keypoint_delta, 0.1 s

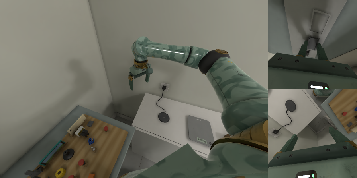R 36 338 424, 1 100 0, -79 1 -61, 110. L -637 630 -244, -1 96 -28, 100 1 -2, 31. Base. Camera 1527, 0 67 74, 100 0 0

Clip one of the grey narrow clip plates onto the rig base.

R500500500 L502499499468500501531501500 B500500500
